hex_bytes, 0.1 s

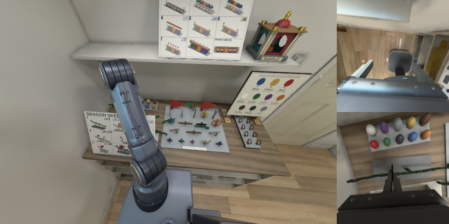R -314 596 571, 3 99 17, 98 0 -18, 3. L -449 438 -222, 0 100 0, 7 0 100, 110. Base. Head -86 49. Camera 761, 0 76 65, 100 0 0

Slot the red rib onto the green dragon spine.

7E680481D800800800FF6800800800800800800000800800800800800
